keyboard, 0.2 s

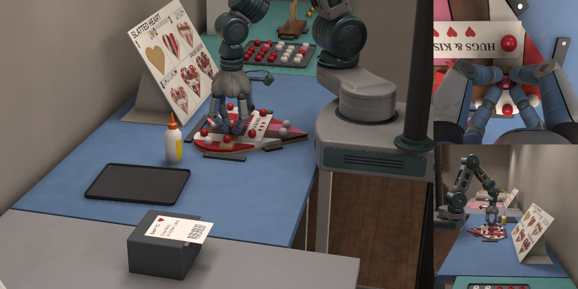R 30 730 1725, 0 100 0, -86 0 -51, 20, tips 0 -19 156, 20 0 156, 0 20 156, -21 0 156. Base. Camera 783, -1 41 91, 100 1 0

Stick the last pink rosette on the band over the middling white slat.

> f4 x14
